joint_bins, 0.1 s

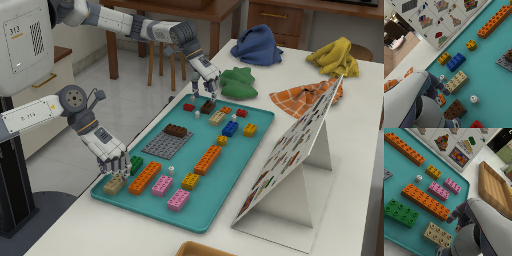R joints 68 54 -78 122 41 -79 72, 521 -191 52, 0 0 -100, 100 -4 0, 30, tips 15 15 125, 15 78 126, 6 44 74, -10 40 66, -22 39 60. L joints 44 53 -40 105 53 -71 23, 589 277 62, 1 -1 -100, -97 25 -1, 30, tips 15 -16 124, 15 -78 126, 6 -43 74, -10 -40 66, -21 -39 59. Torso joints 599. Camera 1073 -1005 800, -32 78 -53, 92 39 2

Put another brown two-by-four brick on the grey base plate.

128 128 128 128 128 128 128 82 128 128 128 128 128 128 128 128 128 128 128 128 128 128 128 126 128 129 129 120 125 141 78 128 128 128 128 128 128 128 128 128 128 128 128 128 128 128 128
